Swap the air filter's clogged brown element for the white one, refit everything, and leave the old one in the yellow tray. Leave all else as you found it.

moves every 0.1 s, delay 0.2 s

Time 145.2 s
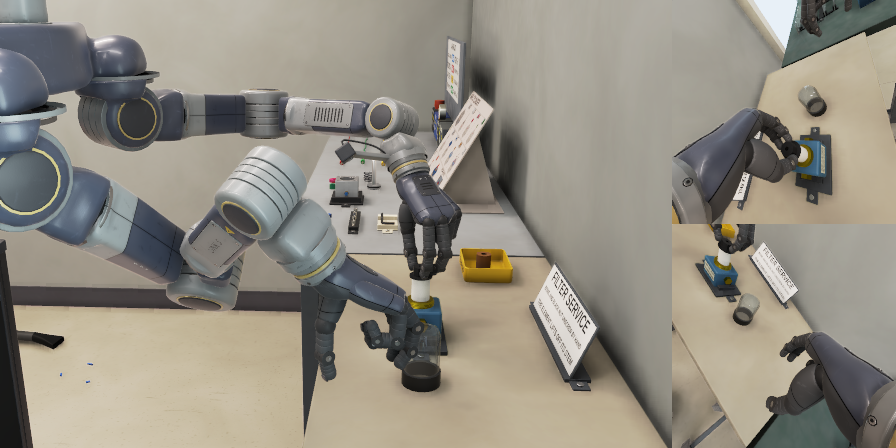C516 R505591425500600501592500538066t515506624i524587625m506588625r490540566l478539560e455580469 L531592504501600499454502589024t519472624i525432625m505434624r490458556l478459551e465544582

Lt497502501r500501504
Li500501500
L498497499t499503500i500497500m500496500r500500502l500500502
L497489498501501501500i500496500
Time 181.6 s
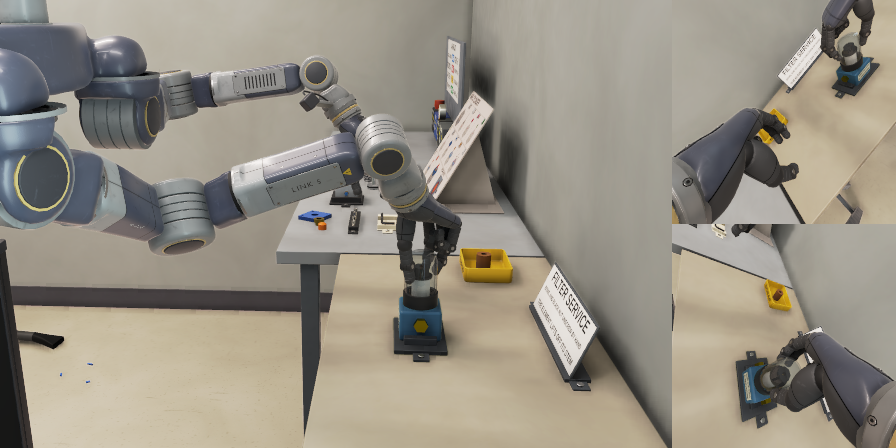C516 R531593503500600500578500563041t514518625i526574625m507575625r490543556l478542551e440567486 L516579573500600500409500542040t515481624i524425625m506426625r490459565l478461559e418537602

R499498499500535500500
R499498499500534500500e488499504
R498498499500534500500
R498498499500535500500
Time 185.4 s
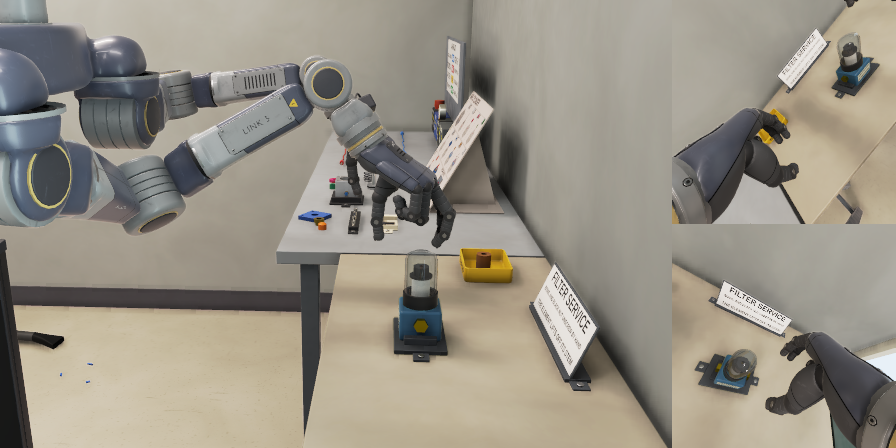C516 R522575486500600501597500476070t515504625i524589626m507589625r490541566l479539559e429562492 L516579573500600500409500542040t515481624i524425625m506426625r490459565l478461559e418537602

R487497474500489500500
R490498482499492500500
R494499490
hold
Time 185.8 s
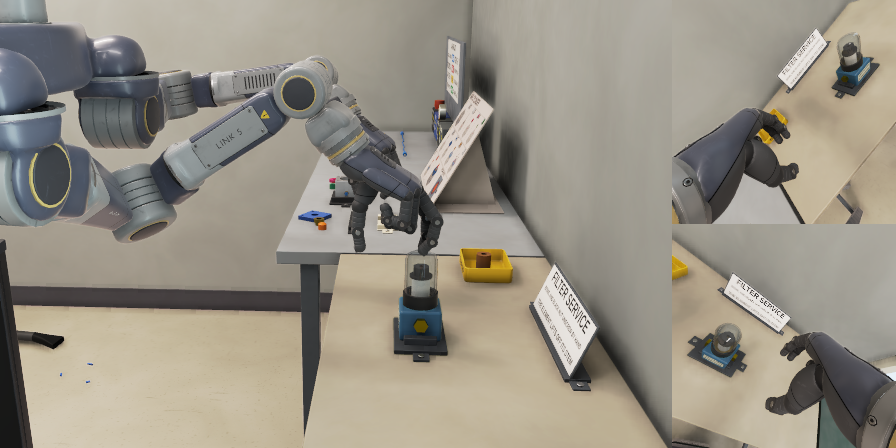C516 R516574475500600500600500492070t515504625i524589626m507589625r490541566l479539559e427563491 L516579573500600500409500542040t515481624i524425625m506426625r490459565l478461559e418537602

hold
hold
R499499498
hold
hold
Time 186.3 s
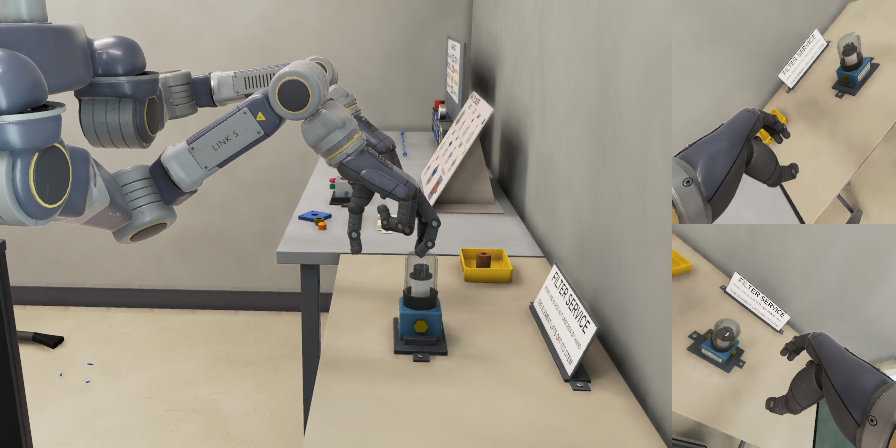C516 R516574474500600500600500493070t515504625i524589626m507589625r490541566l479539559e427564491 L516579573500600500409500542040t515481624i524425625m506426625r490459565l478461559e418537602

hold
hold
hold
hold
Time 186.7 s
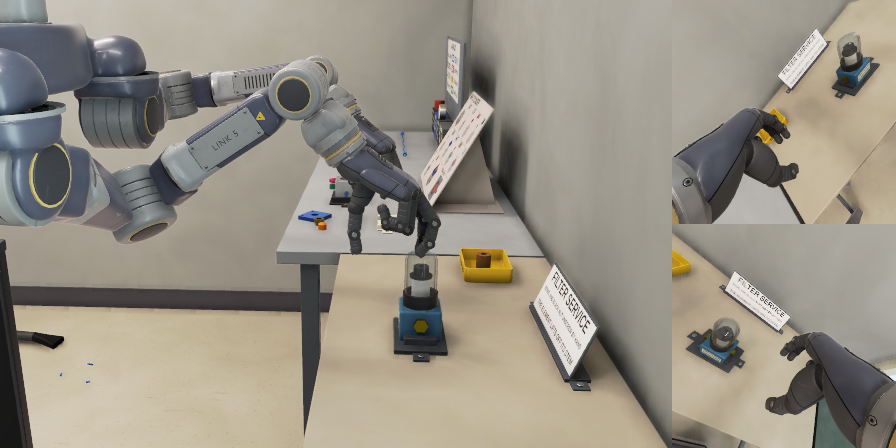C516 R516574474500600500600500493070t515504625i524589626m507589625r490541566l479539559e427564491 L516579573500600500409500542040t515481624i524425625m506426625r490459565l478461559e418537602

hold
hold
hold
hold
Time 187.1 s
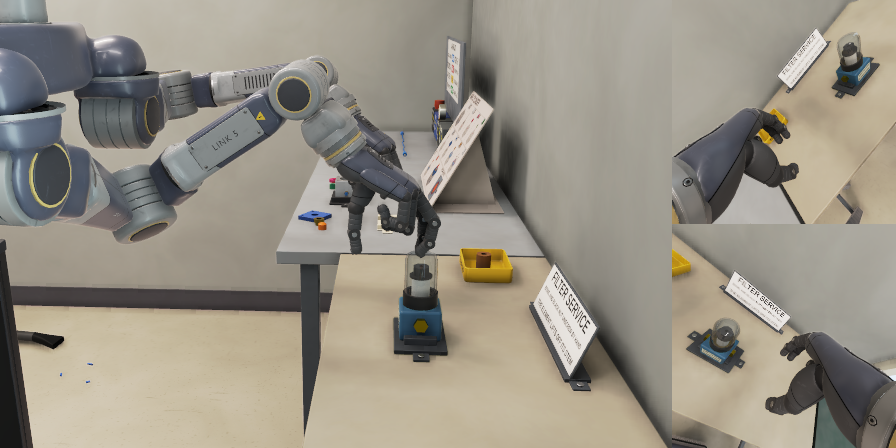C516 R516574474500600500600500493070t515504625i524589626m507589625r490541566l479539559e427564491 L516579573500600500409500542040t515481624i524425625m506426625r490459565l478461559e418537602

done
